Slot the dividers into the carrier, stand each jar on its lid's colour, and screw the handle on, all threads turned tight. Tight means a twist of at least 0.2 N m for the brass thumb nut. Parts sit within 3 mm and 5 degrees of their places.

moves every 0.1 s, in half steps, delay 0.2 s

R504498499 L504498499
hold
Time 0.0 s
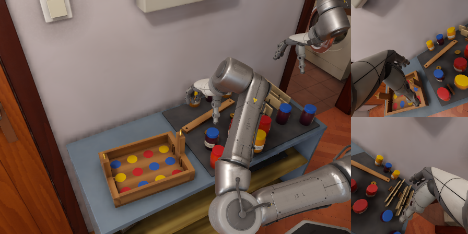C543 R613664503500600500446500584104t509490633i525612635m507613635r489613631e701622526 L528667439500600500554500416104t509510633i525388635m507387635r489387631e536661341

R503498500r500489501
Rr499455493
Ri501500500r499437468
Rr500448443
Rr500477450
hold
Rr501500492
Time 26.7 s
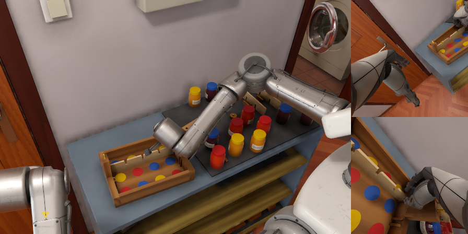C543 R497717447528594518460495591016t516535634i525567636m506566635r489543570e568643456 L420671355500600500534500406104t509510633i525388635m507387635r489387631e465667267

R509394505501502498500e512420490
R530410524501510498500e523418496
R552430544500518500500e538420505
R571460562500526500500e549440518
R582486568500530500500e551470529
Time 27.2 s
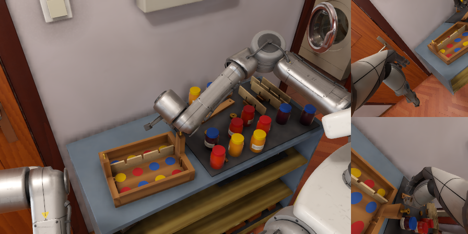C543 R499693449529594517462495592015t516535634i525567636m506566635r489543571e573623456 L420671355500600500534500406104t509510633i525388635m507387635r489387631e465667267

R586506569501530498500e549478528
R586516567501530498500e547478523
R590518564501530498500e550488527
R591518560499530497500e552502532
R591520560499532497500e554510534
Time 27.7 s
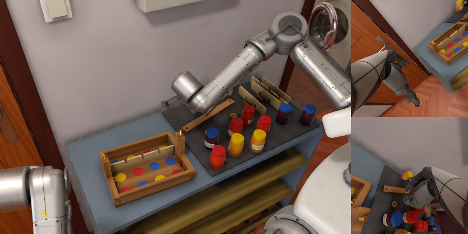C543 R522690468533594508490495599015t516535634i525567636m506566635r489543571e588612463 L421671355500600500534500406104t509510633i525388635m507387635r489387631e465667267

R591520560501532498500e554512532
R592520557501530498500e557508529
R595520556501530498500
R595518554501530498500
R597520550501530498500
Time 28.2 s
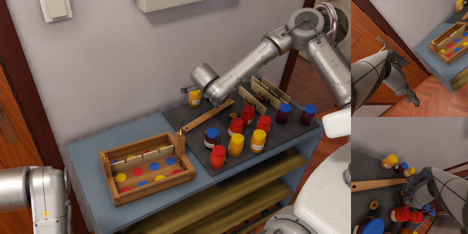C543 R546696484534594498518495598015t516535634i525567636m506566635r489543571e604613472 L421671355500600500534500406104t509510633i525388635m507387635r489387631e465667267

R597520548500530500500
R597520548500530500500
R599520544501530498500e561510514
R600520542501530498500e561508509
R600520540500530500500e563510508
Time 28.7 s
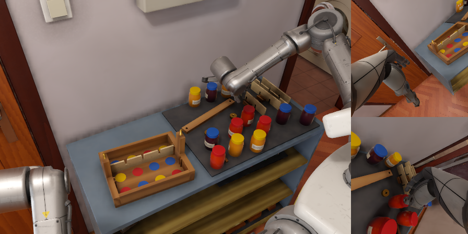C543 R572701497533594488545495589015t516535634i525567636m506566635r489543571e623616478 L421671355500600500534500406104t509510633i525388635m507387635r489387631e465667267

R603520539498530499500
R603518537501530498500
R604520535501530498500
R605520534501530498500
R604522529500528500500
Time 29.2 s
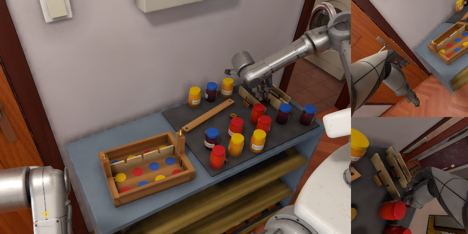C543 R599707507529593479568495573015t516535634i525567636m506566635r489543571e642619480 L421671355500600500534500406104t509510633i525388635m507387635r489387631e465667267

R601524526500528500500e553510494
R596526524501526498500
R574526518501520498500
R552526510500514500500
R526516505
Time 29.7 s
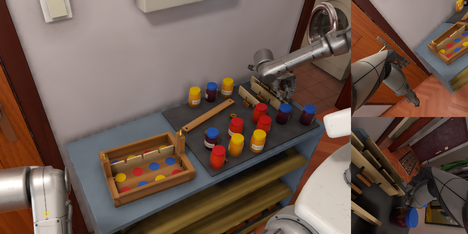C543 R623713514523593473584495554015t516535634i525567636m506566635r489543571e659622479 L421671355500600500534500406104t509510633i525388635m507387635r489387631e465667267

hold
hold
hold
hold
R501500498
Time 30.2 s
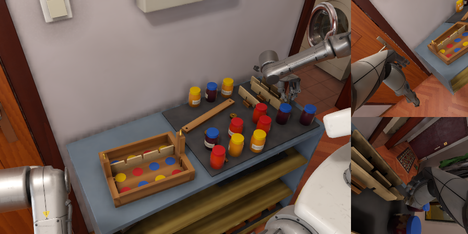C543 R630717516522593471587495549015t516535634i525567636m506566635r489543571e662624479 L421671355500600500534500406104t509510633i525388635m507387635r489387631e465667267

hold
R501500498
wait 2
R500504500
R500512500
R500526500
R501534498500502500500
R503528499
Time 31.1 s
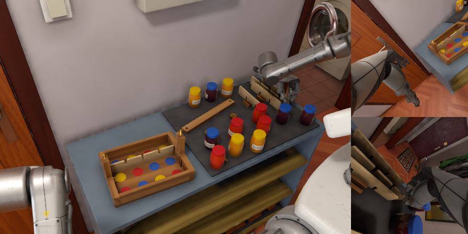C543 R629718516522593471587495549015t516535634i525567636m506566635r489543571e662625479 L421671355500600500534500406104t509510633i525388635m507387635r489387631e465667267

R503516499
hold
hold
hold
hold
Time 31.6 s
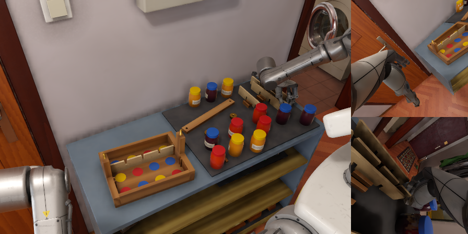C543 R629724516522593471587495549015t516535634i525567636m506566635r489543571e660628480 L421671356500600500534500406104t509510633i525388635m507387635r489387631e465667267

Rt500502500i500496500m500496500
Rt501504500i500495500m500495500
Ri500494500m500495500
Rt501504501i500494500m500495500
Ri500494500m500495500
Rt500499500i500494500m500494500
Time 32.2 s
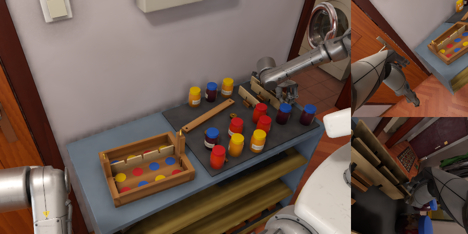C543 R629724516522593471587495549008t516538634i525563636m506562636r489543571e660628480 L421671355500600500534500406104t509510633i525388635m507387635r489387631e465667267

Rt501505498i500497499m500498499
Rt501512496i499496498m500498498r500501498
Rt502518494i498495496m500496496r500500497
R501500498t502517494r500500497
Rt502517494i498492496m500493497r500500497
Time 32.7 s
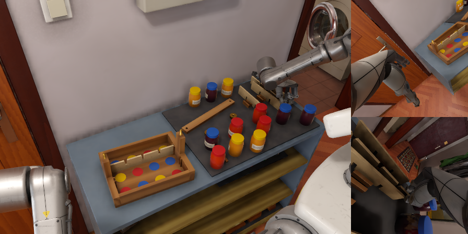C543 R629724516522593471587495548003t516538635i526557636m507558635r489543571e660628480 L421671355500600500534500406104t509510633i525388635m507387635r489387631e465667267

Rt502515495i498490496m499492497r500500497
Rt501515496r500500497
R503498497t502515496r500501497
R504498495t502516495r500501497
R507500492t502516495i498490497r500501497
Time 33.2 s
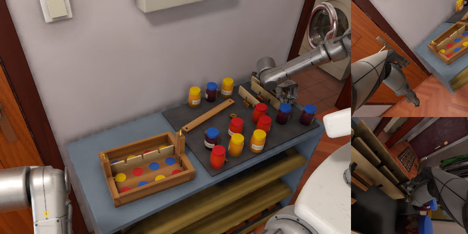C543 R629724515522593471587495549001t517541634i526558636m507558635r489544565e660628480 L421671355500600500534500406104t509510633i525388635m507387635r489387631e465667267

R509500488t502516495
R509500486t502516495r500501498
R506500489t502516494
R504500495t502516494r500502499
hold
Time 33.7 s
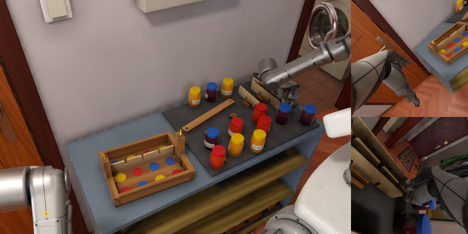C543 R630724513522593471587495549001t517541635i527558636m507558635r489545561e662628480 L421671355500600500534500406104t509510633i525388635m507387635r489387631e465667267

hold
hold
Rt501508497i498495498m500496498
Rt500501500i500500501m500499500
Rt500499500i500501500m500501500
hold
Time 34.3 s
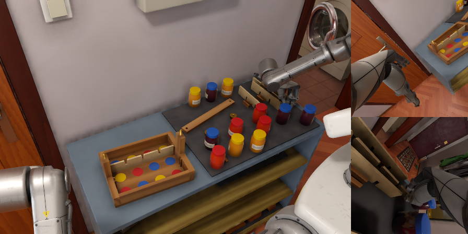C543 R630724513522593471587495549002t517541635i526558636m507558635r489547560e662628480 L421671355500600500534500406104t509510633i525388635m507387635r489387631e465667267

Ri500501500m500501500
Rt500499500i500502500m500502500
Rt499496500i500506500m500505500
Rt499493499i499508499m500507499r500498505
Rt499496500i499505499m500505500
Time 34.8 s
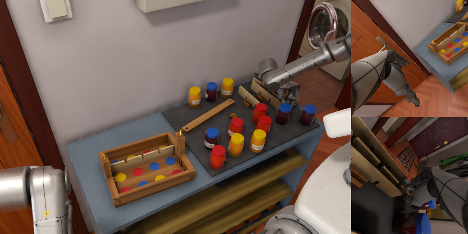C543 R630724513522593471587495549006t517539635i527560637m507561636r489547560e662628480 L421671355500600500534500406104t509510633i525388635m507387635r489387631e465667267

Rt500499500m500502500r500499506
Rr500499506
hold
Rt500501500r500499504
Rr500499502
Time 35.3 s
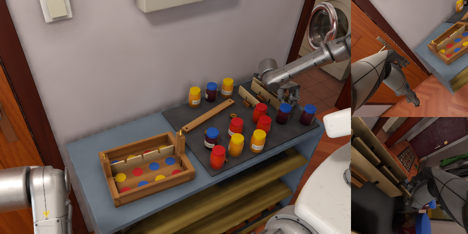C543 R630724513522593471587495549017t516534635i526567636m507567635r489545568e662628480 L421671355500600500534500406104t509510633i525388635m507387635r489387631e465667267

R501498503499500502500
R497498508498500506500i500499500
R496500511495500507500
R497500514495500507500
R498500512497500508500
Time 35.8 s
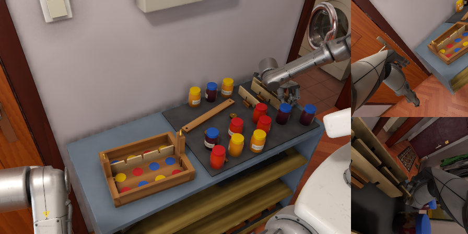C543 R630724514520593470587497549016t516535635i526567636m507567635r489543571e662628480 L421671355500600500534500406104t509510633i525388635m507387635r489387631e465667267

hold
hold
hold
R498500499505500493500t501504500i500496500m500497500
R496500501507500488500t501506500i500495500m500495500
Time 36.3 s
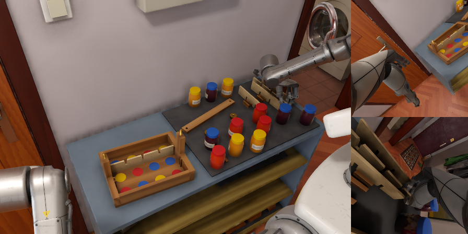C543 R629725516516593468587502549015t516535635i526566636m507567635r489543571e663628480 L421671355500600500534500406104t509510633i525388635m507387635r489387631e465667267

R498500499505500491500t501506500i500494500m500495500
R501500498501500496500t501505500i500494500m500495500
Rt501505500i500494500m500495500
R503500499t500500499i500499500m500495500
Rt501510497i498494498m500497498r500500499
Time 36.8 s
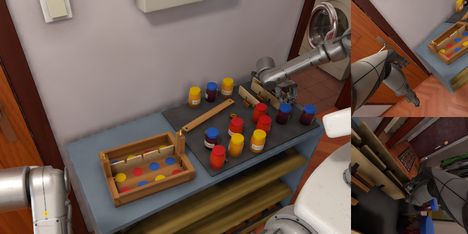C543 R628725516521593471587495549005t517540635i526561636m507562635r489543571e659629481 L420671356500600500534500406104t509510633i525388635m507387635r489387631e465667267

Rt502520492i497491495m499494495r500500497
Rt503528489i497487494m499491494
Rt503526489r500500497
Rt503524490r500500497
R503492499t502524490m499490495r500500497e491494501
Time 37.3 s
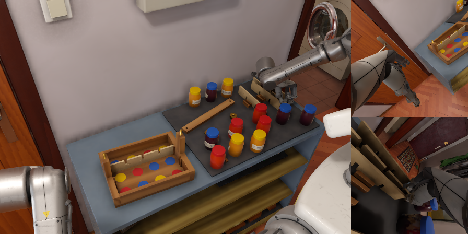C543 R628725516522593471587495549001t517542634i525559636m506559635r489543569e659629481 L421671355500600500534500406104t509510633i525388635m507387635r489387631e465667267

R503478499t502524490r500500497
R501458498t502524490r500501497
R501430498t502524490r500501497
R499406497t502524490r500501497
R490396492500496500500t502524490
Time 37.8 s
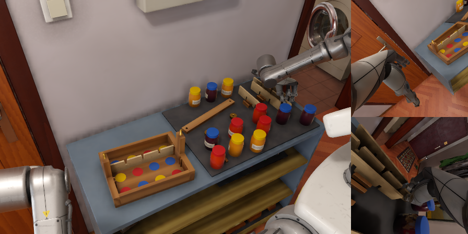C543 R629722516522593471587495549001t517542634i526559636m506559635r489544565e660626480 L421671356500600500534500406104t509510633i525388635m507387635r489387631e465667267

R476398483500490500500t502524490r500501498e504458484
R451416465500482500500t502524490e485458488
R428436451500476500500t502524490r500502499
R415456442501472498500t502524490
R410470438500470500500t502524490e435460498
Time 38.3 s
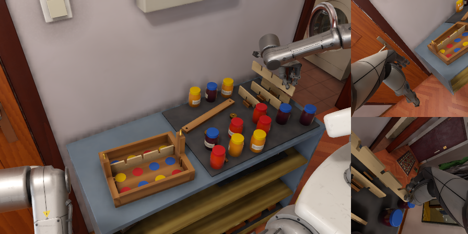C543 R623696512523594473583495555001t517542634i526559636m506559635r489545561e664615475 L421671355500600500534500406104t509510633i525388635m507387635r489387631e465667267

R407480434499468502500t502524490e425456496
R407482434499468502500t502524490e425466496
R409484435499468502500t502524490e423474496
R408486437499468502500t501524490e414462486
R409486435499468502500t501524490e411462481
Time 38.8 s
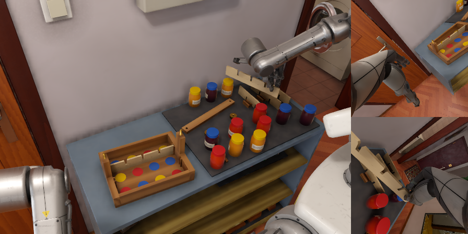C543 R599687496530594482565494576001t517542634i526559636m506559635r489547560e648606474 L421671355500600500534500406104t509510633i525388635m507387635r489387631e465667267

R409484435499468502500t501524490e416474480
R409484435499468502500t501524490e421484482
R410484438499468504500t501524490e422488480
R410486438499468504500t501524490e423488478
R410486436499468504500t501524490
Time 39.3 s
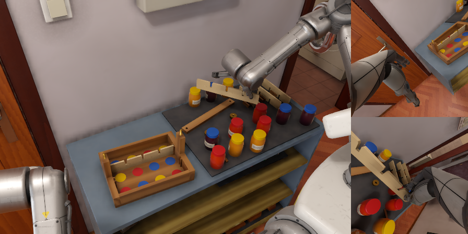C543 R573684479534594492539494592001t517542634i526559636m506559635r489547560e626597469 L420671355500600500534500406104t509510633i525388635m507387635r489387631e465667267

R410484436499468502500t501524490
R410484436499468502500t501524490
R410484438499468504500t501524490
R412484438499468504500t501524490
R412484438499468504500t501524490e433500461
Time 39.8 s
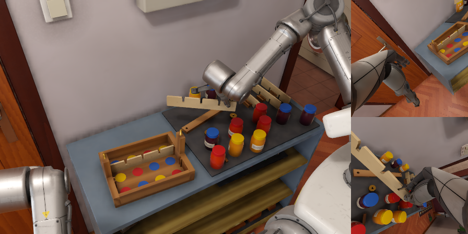C543 R548680462534594502509495599001t517542634i526559636m506559635r489547560e605595462 L421671355500600500534500406104t509510633i525388635m507387635r489387631e465667267

R410484436499468504500t501524490m500491496e433502457
R410486436499468504500t500524490e435508457
R410492438499468504500t500524490e436512460
R411502440499468504500t500524490
R417518442499470504500t500524490
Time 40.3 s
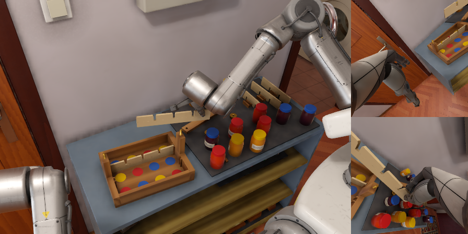C543 R523676445531594511480496598001t517542634i526559636m506559635r489547560e588595451 L421671355500600500534500406104t509510633i525388635m507387635r489387631e465667267

R434548453499476502500t500524490
R456578469499482502500t500524490
R479598486t500524490
R496602499t500524490e467560503
R503586503t500524490
